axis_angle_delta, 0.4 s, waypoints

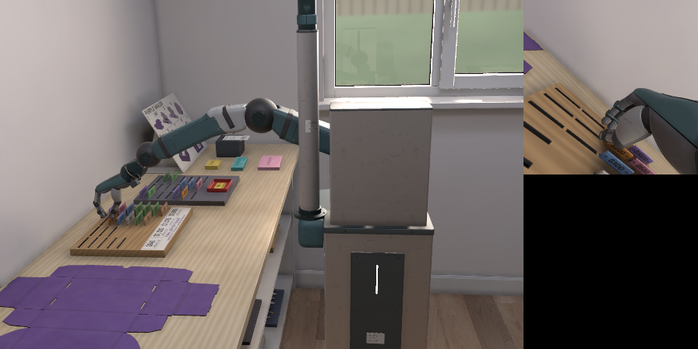R 55 798 74, 0 17 -98, 1 98 17, 8, tips 15 35 124, 24 58 125, 7 58 126. Base. Camera -1452 87 698, 94 14 -31, 14 -99 -4

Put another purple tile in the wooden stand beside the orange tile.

position: -0.1 0.0 0.0; rotation: -0.10 -0.88 0.47 0.3; thumb: 0.0 0.0 0.0; index: 0.0 0.0 0.0; middle: 0.0 0.0 0.0
base: 0.7 0.0 0.0
